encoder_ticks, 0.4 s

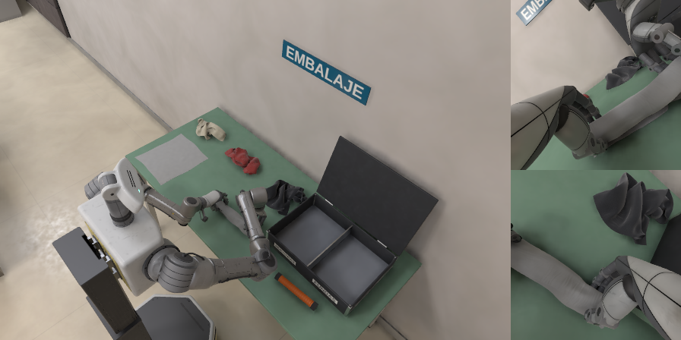R joints 49 23 -57 87 54 -94 64, 582 -47 34, -62 2 -79, 79 -1 -62, 34, tips 14 23 135, 25 73 136, 7 73 136, -12 63 131. L joints 24 41 -71 110 -27 -70 92, 569 145 31, 41 1 -91, -91 -2 -41, 33, tips 14 -23 135, 25 -72 136, 6 -73 136, -12 -66 132. Torso joints 792. Base. Camera -128 -791 1603, 47 47 -75, 73 -69 2
2605,2310,1398,3043,2664,983,2776,34,14,23,135,25,73,136,7,73,136,-12,63,131,2322,2513,1244,3301,1737,1251,3094,33,14,-23,135,25,-72,136,6,-73,136,-12,-66,132,792,0,0,2048

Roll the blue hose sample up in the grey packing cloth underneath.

2607,2311,1397,3048,2666,979,2773,47,13,17,134,25,85,135,7,85,135,-12,82,131,2322,2513,1244,3300,1735,1253,3095,18,17,-49,128,23,-57,131,6,-63,133,-11,-64,132,792,0,0,2048
